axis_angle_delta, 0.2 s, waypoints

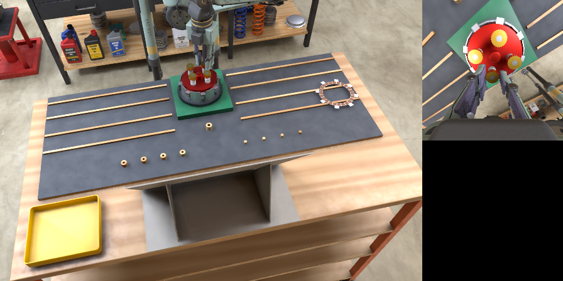R 511 28 141, 0 0 -100, -59 -81 0, 26. Base. Camera 1438 -110 926, -60 10 -79, 20 98 -3

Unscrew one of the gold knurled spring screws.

rotation: 0.00 0.00 1.00 9.0; gripper: 1.2
base: 0.0 0.0 0.0
